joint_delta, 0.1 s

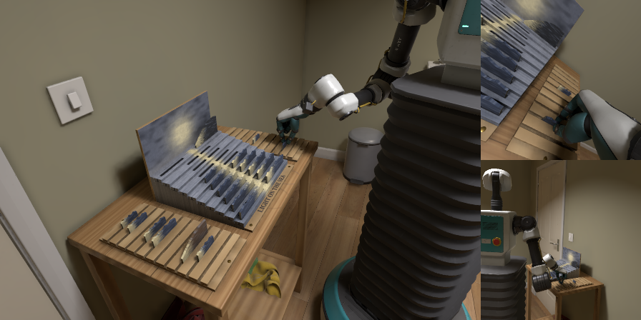R joints -27 18 124 -24 -84 75, 263 -392 889, 4 -8 -100, 43 -90 8, 0, tips 15 37 125, 16 54 126, 7 43 74, -10 40 66, -22 39 60. Torso joints 437. Base. Camera 853 284 1354, -44 -73 -52, -84 54 -6

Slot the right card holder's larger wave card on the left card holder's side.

R508512526512467491501t500506498i501492497m500500500r500500498l500500499 B500500500
